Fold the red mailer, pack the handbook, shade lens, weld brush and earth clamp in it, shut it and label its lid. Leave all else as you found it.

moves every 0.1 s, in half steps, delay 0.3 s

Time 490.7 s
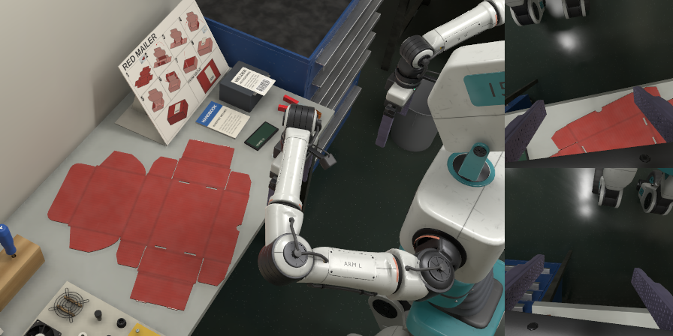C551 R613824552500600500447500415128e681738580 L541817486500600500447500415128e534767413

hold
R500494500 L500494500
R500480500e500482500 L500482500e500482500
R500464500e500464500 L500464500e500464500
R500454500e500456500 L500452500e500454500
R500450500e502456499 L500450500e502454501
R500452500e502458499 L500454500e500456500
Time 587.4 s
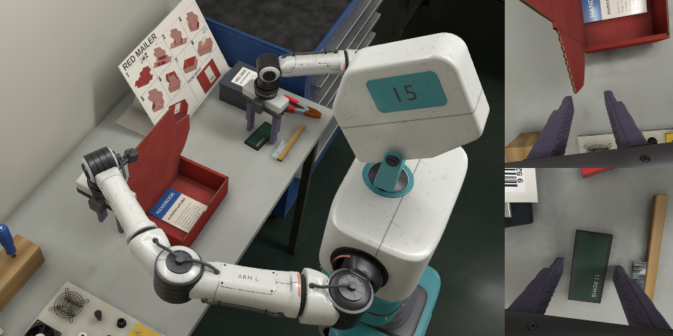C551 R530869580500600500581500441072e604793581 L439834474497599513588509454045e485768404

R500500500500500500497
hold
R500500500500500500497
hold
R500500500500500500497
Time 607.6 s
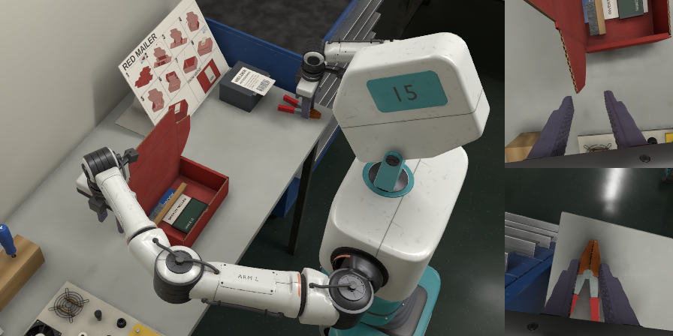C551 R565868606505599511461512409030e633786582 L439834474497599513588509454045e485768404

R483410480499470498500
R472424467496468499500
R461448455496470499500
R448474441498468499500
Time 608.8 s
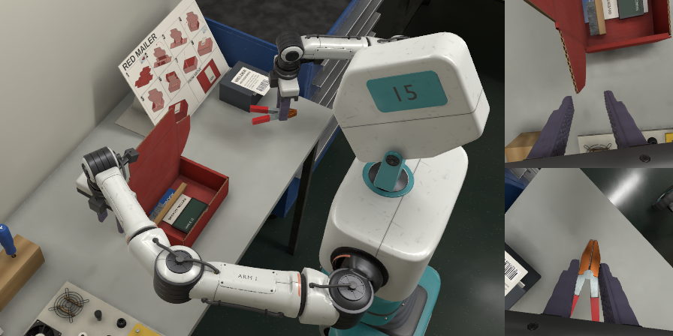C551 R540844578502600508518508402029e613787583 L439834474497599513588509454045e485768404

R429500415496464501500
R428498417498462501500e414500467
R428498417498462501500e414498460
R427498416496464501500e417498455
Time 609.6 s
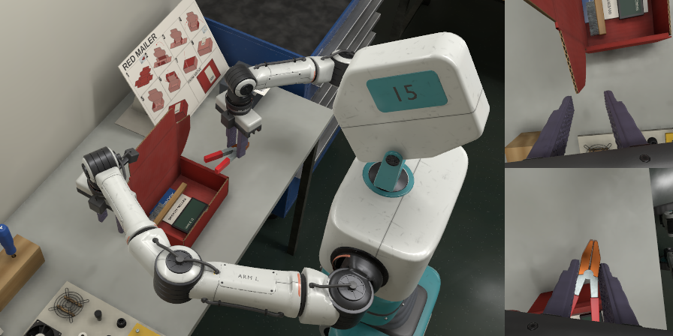C551 R509844541500600503569502427029e575791571 L439834474497599513588509454045e485768404

R451498440498472501500
R454502430498484501500
R452502421
R468500447
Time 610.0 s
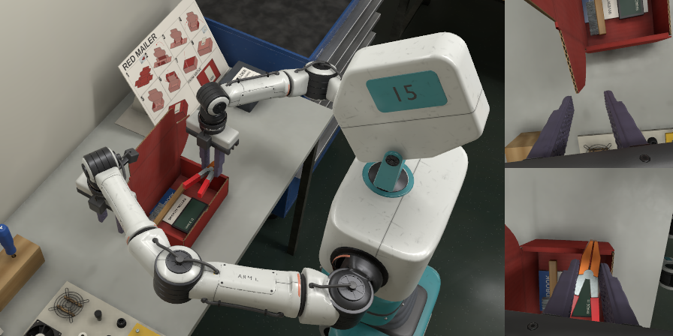C551 R494844524500600501586500448029e559790558 L439834474497599513588509454045e485768404

R489498482
hold
hold
R500532500
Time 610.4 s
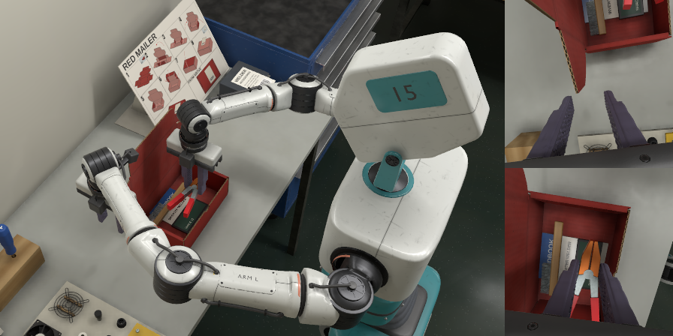C551 R485844510500600500589500455029e550789545 L439834474497599513588509454045e485768404

R500564500
R500572500e505528497
R500562500
R500550500
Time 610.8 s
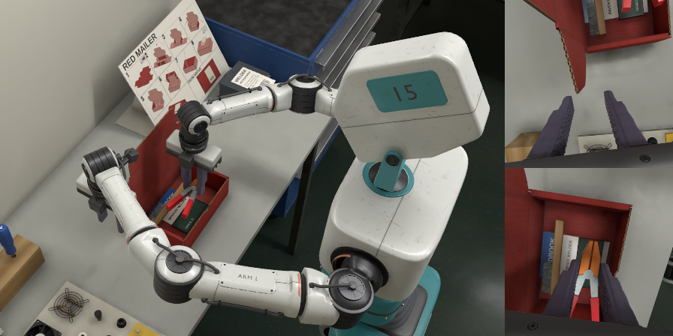C551 R485846510500600500589500455029e550790546 L439834474497599513588509454045e485768404

R500538500500500500511
R500520500
hold
hold
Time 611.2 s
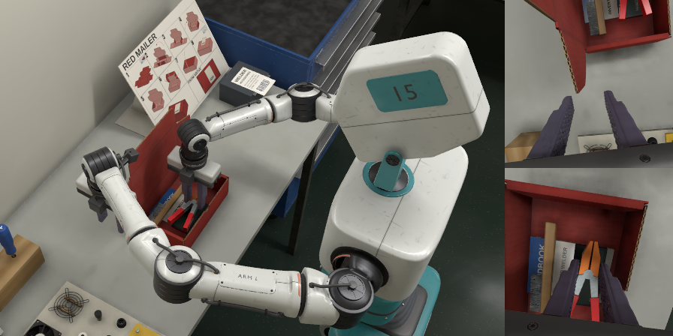C551 R485861510500600500589500455029e551796545 L439834474497599513588509454045e485768404

hold
hold
hold
hold
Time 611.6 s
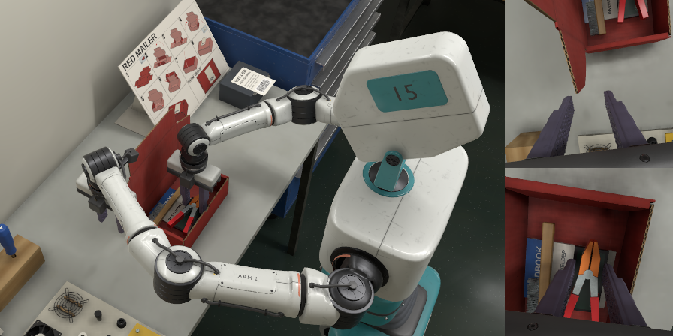C551 R485863510500600500589500455040e552797544 L439834474497599513588509454045e485768404

R500454500
R501408504500500500505
R508404521494498505500
R521428542488498507500
R534454568480500511500e565496585
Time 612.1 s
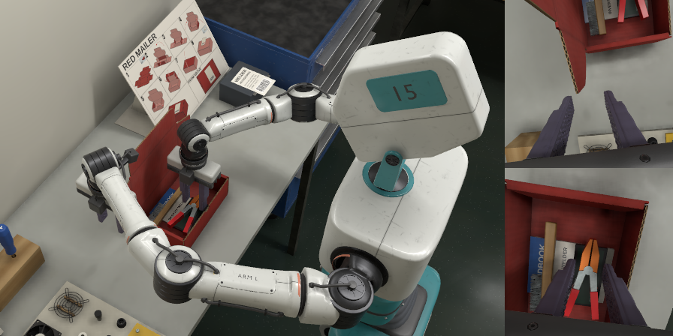C551 R484856510500600500589500455040e551796545 L439834474497599513588509454045e485768404

R542472585477500514500e589510595
R547480591475498516500e601516588
R545480590475498516500e605514574
R543480589472498517500
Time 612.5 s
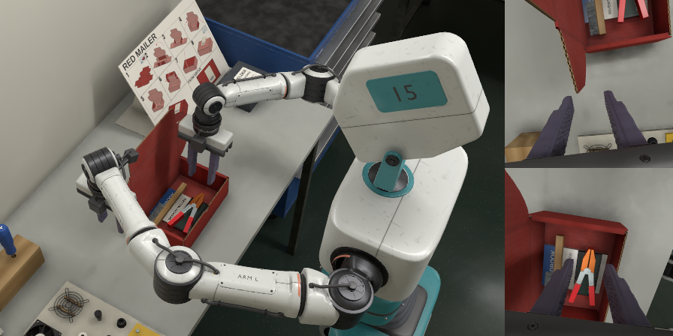C551 R490842521492599489589502455045e559791557 L439834474497599513588509454045e485768404

R533482587472498517500
R494484579472498517500
R452484571474500517500
R424488559475500516500
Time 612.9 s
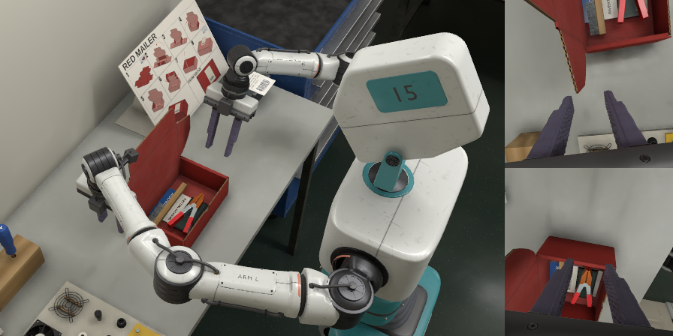C551 R500838541480593470590505456045e582794574 L439834474497599513588509454045e485768404

R417488551477498516500
R439492530484500512500
R474498511
hold
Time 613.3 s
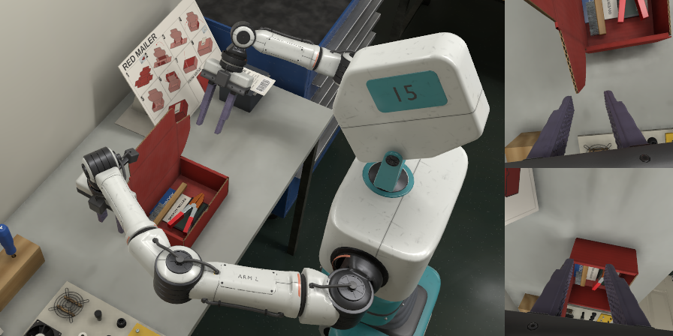C551 R489834556469582451589507455045e584795574 L439834474497599513588509454045e485768404

hold
hold
hold
R483500466 L523500530500498500500
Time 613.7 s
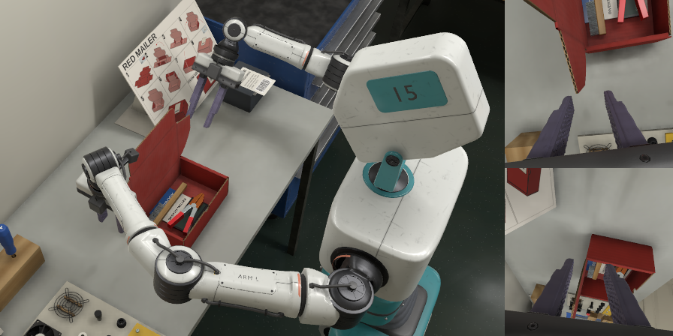C551 R483834559466578447589509455045e577794571 L439834474497599513588509454045e485768404

R468500437500500500460 L541500553500496500460
R475502449500498500460 L530500540500498500460
R492500483500500500460 L509500511500500500460
hold
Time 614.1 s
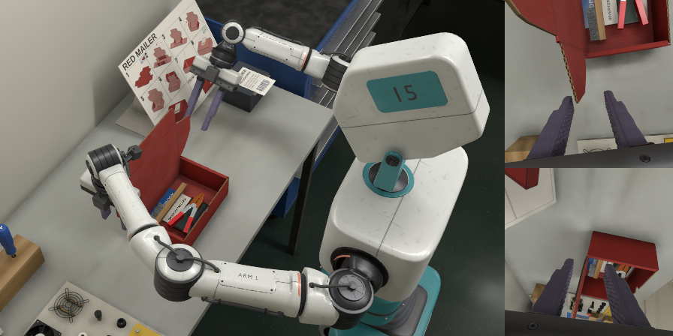C551 R481834554466578448589509455045e576795570 L442834478497599513589509455045e485768405

R500500500500500500463 L500500500500500500472
L500500500
hold
hold
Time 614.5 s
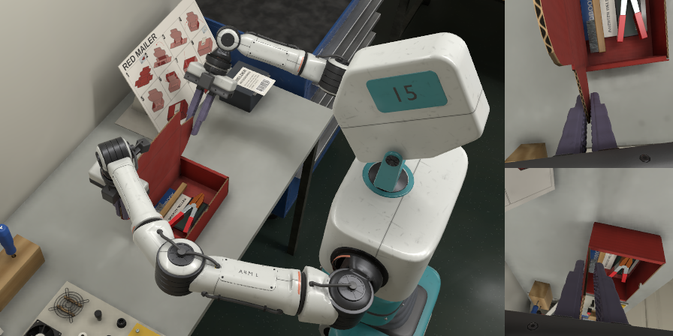C551 R479834550466578448589509455004e574795569 L444834481497599513589509455002e485768408

R502500499500502500500 L502500501500498500500
R507502498500516500500e532506518 L507502498502484499500
R510502493498530501500 L514502496502470499500
R513502491498536501500 L516502496504464499500
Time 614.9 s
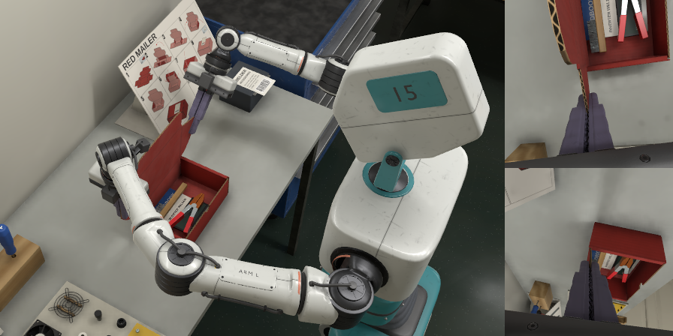C551 R479834550466578448589509455002e574795569 L444834481497599513589509456002e485768408

R514504489498536501500 L516502496504462499500
R512504489498536501500 L516502496504462499500
R512504487498536501500 L515502498504462499500
R512502487498536501500 L516502501505462497500
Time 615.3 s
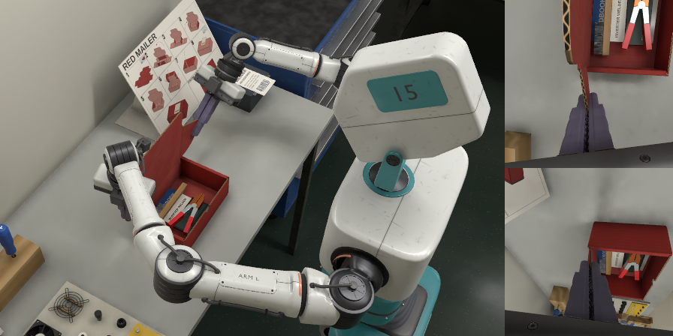C551 R481834548453577456576510436002e584799573 L447834481494599515597510476002e485767404

R511502484498536501500 L516502501504462499500
R508504486497536503500 L516502501504462499500
R506504485498536501500 L516502503504462499500
R507504483496536501500 L515502504505462497500
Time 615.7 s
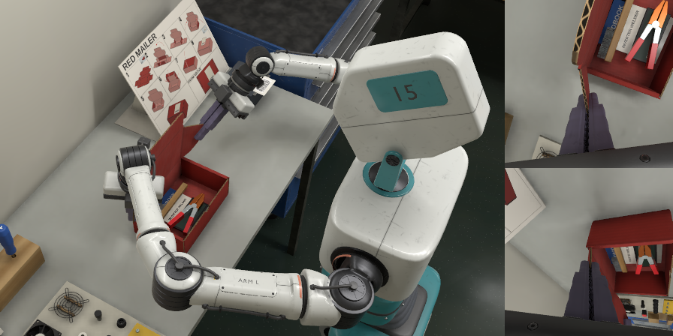C551 R484834546441574470555510417002e595801577 L451835480490598516599510505002e485767400

R507504483496536501500 L515502504505462497500
R505504483496536501500 L515502504504462499500
R503504484496536501500 L515502506504464499500
R501504484496536501500 L512502508505464497500
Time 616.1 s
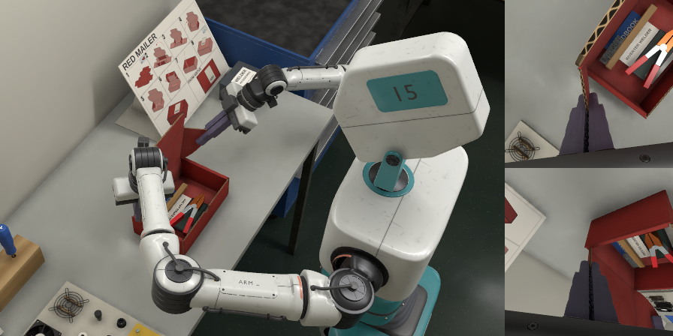C551 R485835542432572487528509404002e600803577 L454835481485598516594509533002e485766398

R501504484495536503500 L512502508505462497500
R501504484495536503500 L512502510504462499500
R499504483495534503500e459520476 L512502510504462499500
R497504482495534503500e454518472 L512500510504462499500
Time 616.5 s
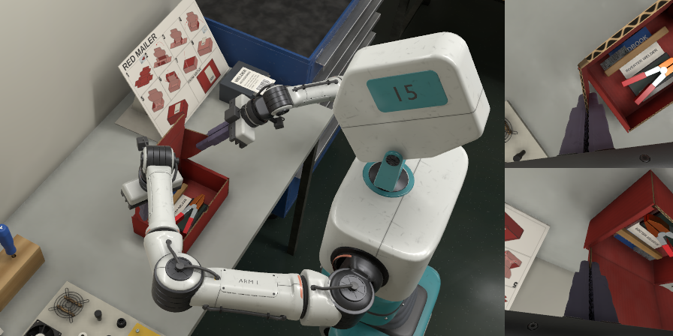C551 R486835539429570505500506400002e596807574 L457835482482597515581506558002e485766399

R497504482495536503500 L509500511505462497500
R496504484495536503500 L509500513505462497500
R496506484496534505500 L509502511506464500500
R501510488500524513500 L511506505510474509500e501492498
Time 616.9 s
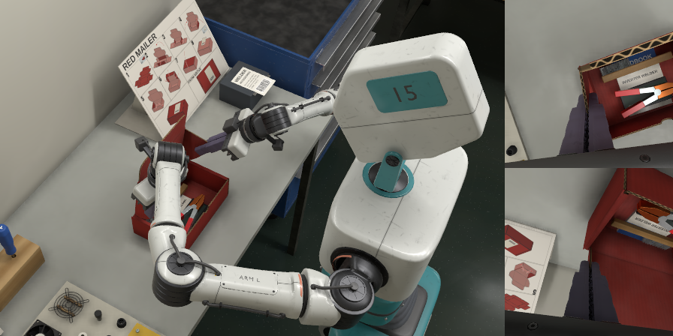C551 R486835535431568522472503404002e587812569 L460836485479597513561503579002e485765401

R507516490506514521500 L513512500513486520500
R510522493511506526500 L514518496513494527500
R514524494514502529500 L514520494514498529500
R514526494516498530500 L513522491514500531500
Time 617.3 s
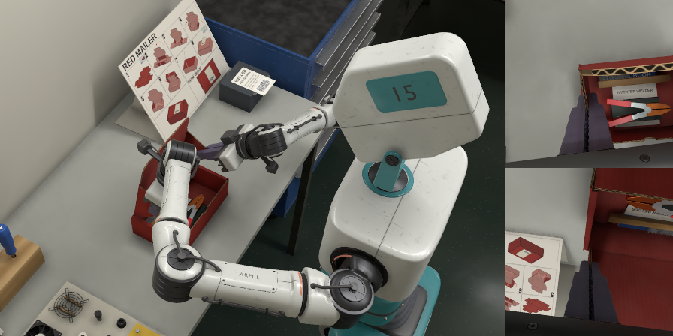C551 R485836532432563538451499413002e579817560 L462837486471595514542499591002e485764403

R514528496516496530500 L511524491514502531500
R513528500519494528500e544516507 L509524492511506532500
R512526501520492525500 L506522493508508529500
R508518500513494514500 L503512497505504518500
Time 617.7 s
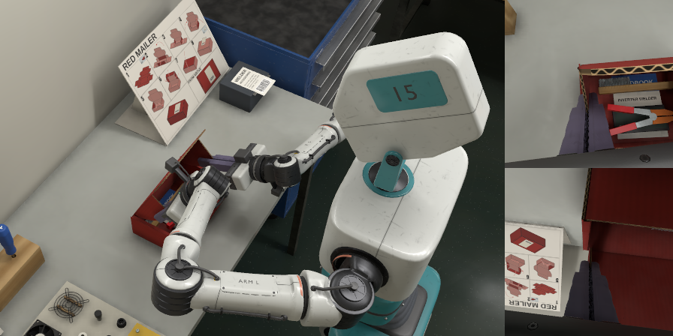C551 R488841531419540544451498413002e587824560 L465842485449583525542498591002e485766397

hold
hold
hold
hold
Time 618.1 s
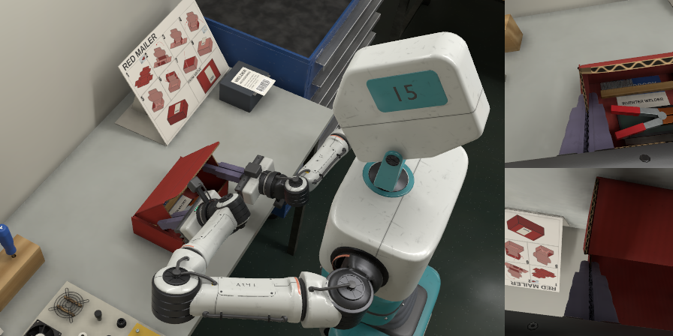C551 R490844531413521544456501410002e595827561 L466845484436570532545500589002e484772396

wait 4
L500498500498500499518
hold
hold
hold
L500500500
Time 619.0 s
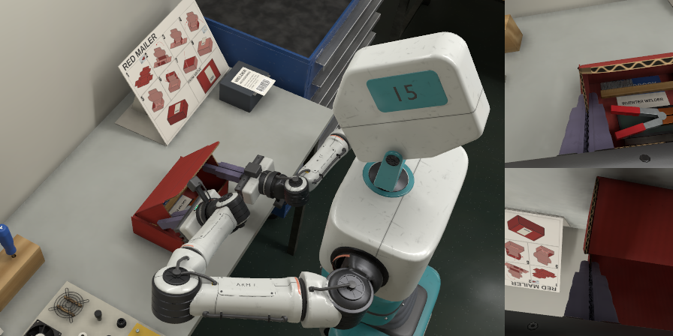C551 R490844531413522544455500411002e595827560 L466845484437570532546501589002e484772396

hold
L517484492
L544452477e503466488
L559430469500502500530
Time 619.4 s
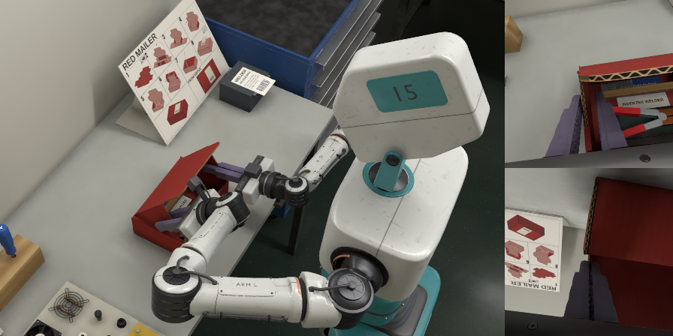C551 R490844530413521544455501411002e595827560 L466845484437570532546501589020e484771396

L558430473495506503500
L545442482488512505500
L529458492481520507500
L517468499476526510500
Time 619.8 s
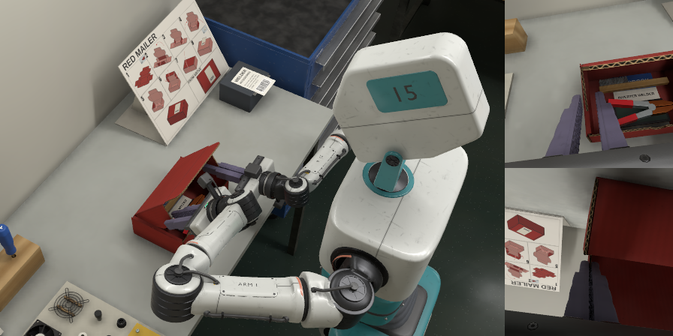C551 R490844530413521544455501411002e595827560 L474836480437570533546500589020e485766394

L515470500474528511500
L516466501474528511500e512454508
L516466501476528512500
L516466503476528510500
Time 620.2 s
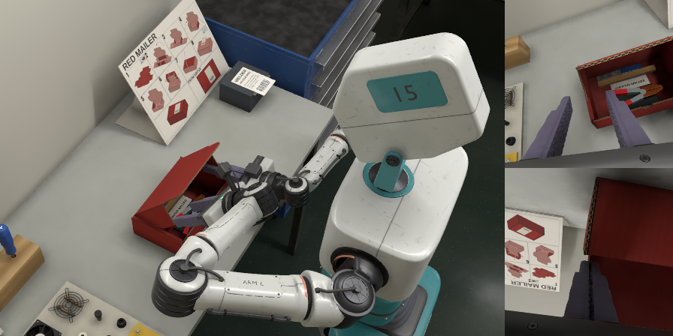C551 R490844530413521544455501411002e595827560 L481825478437571533558514580050e486758393

L516466503476526510500
L514468502476526512500
L512470503476528512500
L507472506476528510500
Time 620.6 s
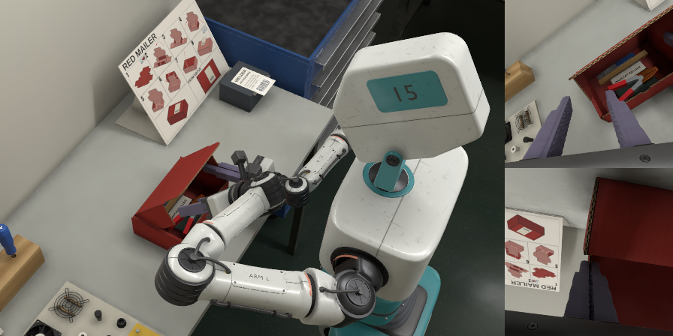C551 R490844530413521544455501411002e595827560 L485818478438572533571533562050e489749394

L499472510476528510500
L494474515476528510500
L488474519476528512500
L483476522476528512500e512476510
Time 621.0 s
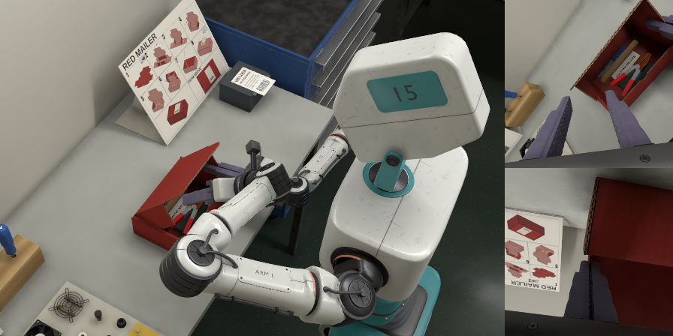C551 R490844530413521544455501411002e595827560 L488811478439572532578549538050e492742394

L479478523476526512500
L479480523476528510500
L479480523476528510500
L479484521476528512500
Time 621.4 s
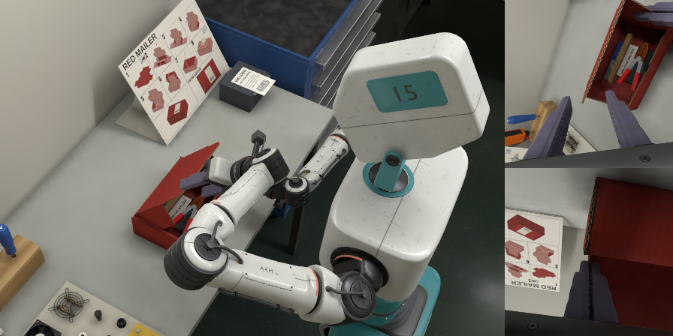C551 R490844530413521544455501411002e595827560 L485805482440573532579560511050e494738395

L482488520476528512500
L477502520481524509500
L465526527488516507500
L473544521493508504500
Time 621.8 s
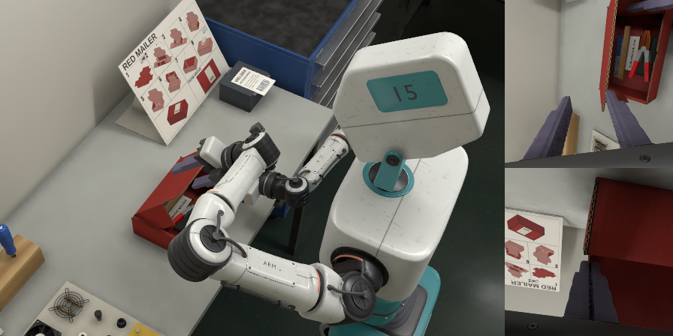C551 R490844530413521544455501411002e595827560 L481801487440574531573566483050e495735398

L499546504
L517546492
L517552490e493514508
L507558496e492518512
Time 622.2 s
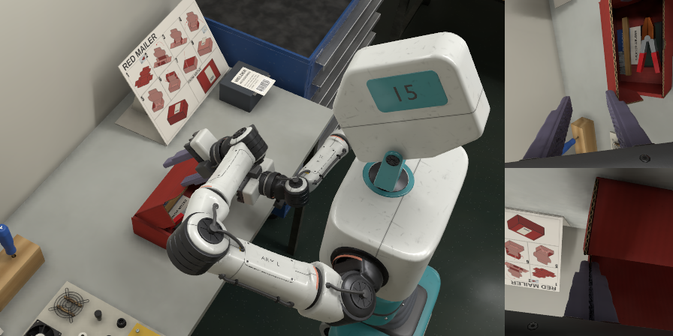C551 R490844530413521544455501411002e595827560 L475806492440574530567567466050e494738402

L493562502e489526516
L481558509
L473552513
L478538512
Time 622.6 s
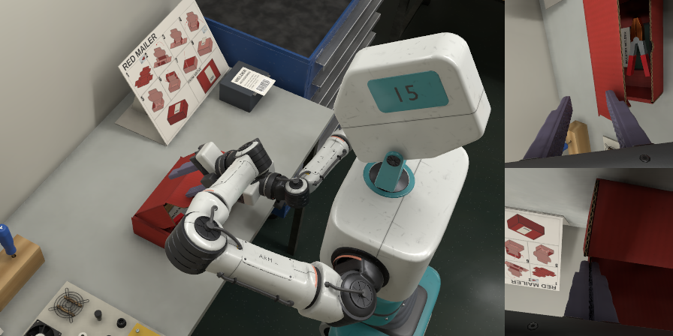C551 R490845530412520544455501410002e595827560 L478815491440574530566567466050e493741404

L488520507
hold
hold
L495522503500500500487
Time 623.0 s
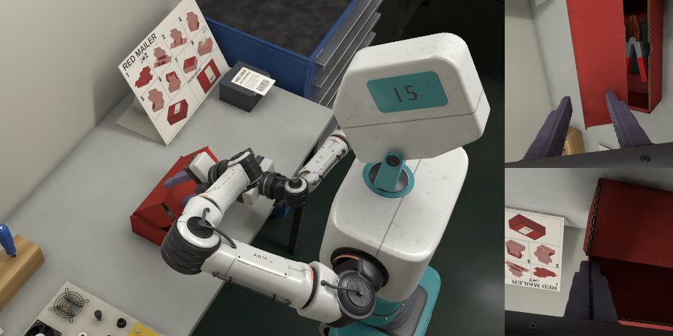C551 R490845531413521545455502411002e595828560 L474825493440574530566567466050e490746407

L491534504
L493530502
L493512502
L493498504502498501484
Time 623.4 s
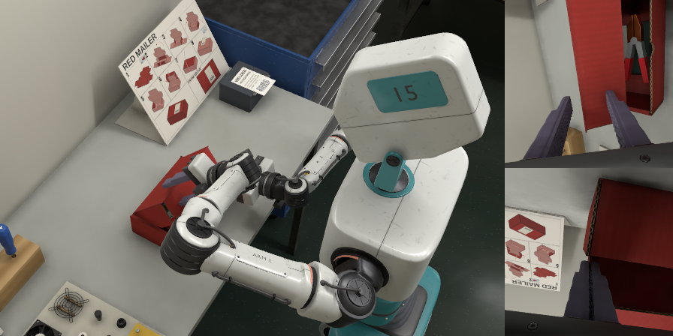C551 R490845531413521545455502411002e595828560 L473827493440574530566567466049e490748408

L493498504500498500477
L493498502
R498500499495498496518 L493500502
hold
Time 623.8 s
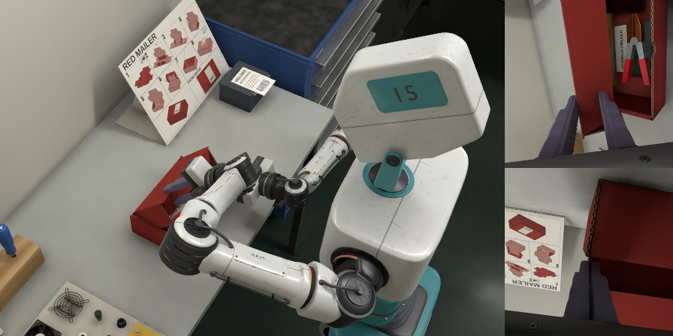C551 R490845531413520545455502411002e595828560 L472829494440574530566567466028e489749408

R500502500496498499500 L495502503502500499497
hold
L496502501502498501500
hold
